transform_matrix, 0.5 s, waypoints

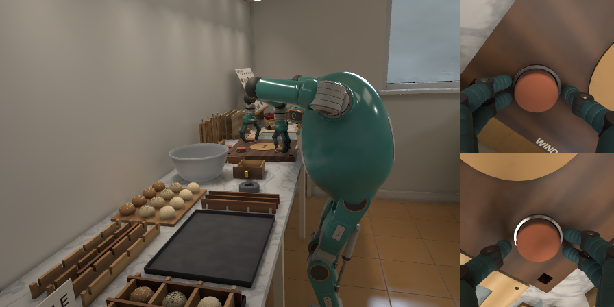R 459 -412 904, 4 -5 -100, 78 63 0, 59, tips 0 -39 145, 12 37 146, -12 37 146. L 254 -196 902, 0 0 -100, 64 -77 0, 59, tips 0 39 145, 12 -37 146, -12 -37 146. Base. Camera 46 1466 1327, 27 -93 -26, -96 -26 -6
right matrix: -0.626 0.779 0.040 0.459 0.778 0.627 -0.048 -0.412 -0.062 0.001 -0.998 0.904; gripper: 0.059; thumb: 0.000 -0.039 0.145; index: 0.012 0.037 0.146; middle: -0.012 0.037 0.146
left matrix: 0.770 0.638 -0.001 0.254 0.638 -0.770 0.003 -0.196 0.001 -0.003 -1.000 0.902; gripper: 0.059; thumb: 0.000 0.039 0.145; index: 0.012 -0.037 0.146; middle: -0.012 -0.037 0.146
base: 0.000 0.000 0.000

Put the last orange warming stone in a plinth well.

right matrix: -0.729 0.683 0.039 0.479 0.682 0.730 -0.033 -0.403 -0.051 0.002 -0.999 0.941; gripper: 0.078; thumb: 0.000 -0.049 0.145; index: 0.012 0.047 0.146; middle: -0.012 0.047 0.146
left matrix: 0.770 0.638 -0.001 0.254 0.638 -0.770 0.003 -0.196 0.001 -0.003 -1.000 0.941; index: 0.012 -0.038 0.147
